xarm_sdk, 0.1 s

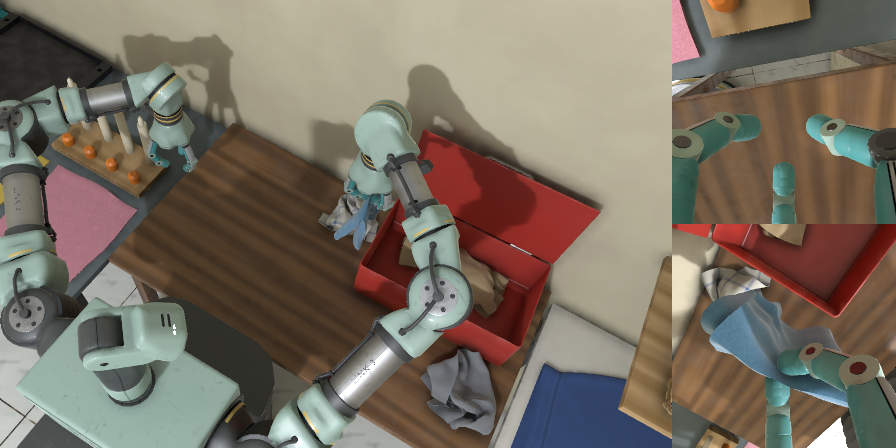R 551 -131 285, 12 0 -99, -99 -3 -12, 65, tips 0 -105 133, 9 -1 141, -7 -2 140. L 517 330 106, 0 0 -100, 94 33 0, 40, tips 0 28 147, 24 -14 146, -24 -14 147. Base. Camera -84 -304 1232, 49 18 -85, 49 -87 10
right.set_servo_cartesian([551.1, -131.2, 284.8, -172.8, -0.3, -88.1])
right.set_gripper_position(388)
right.move_thumb(0.0, -105.2, 132.8)
right.move_index(8.5, -1.3, 140.5)
right.move_middle(-7.3, -1.7, 140.1)
left.set_servo_cartesian([517.3, 329.7, 105.6, -179.7, 0.1, 109.2])
left.set_gripper_position(239)
left.move_thumb(0.0, 27.8, 146.8)
left.move_index(24.0, -14.2, 146.5)
left.move_middle(-24.5, -14.1, 146.5)
base.move(0.0, 0.0, 0.0)

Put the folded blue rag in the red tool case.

right.set_servo_cartesian([551.4, -133.2, 284.6, -172.8, -0.3, -88.1])
right.set_gripper_position(380)
right.move_thumb(0.0, -105.4, 132.6)
right.move_index(-5.5, -3.2, 132.8)
right.move_middle(6.6, -3.8, 132.3)
left.set_servo_cartesian([517.4, 329.4, 105.8, -179.7, 0.1, 109.2])
left.set_gripper_position(240)
left.move_thumb(0.0, 27.9, 147.0)
left.move_index(24.9, -14.3, 146.5)
left.move_middle(-24.6, -14.2, 147.0)
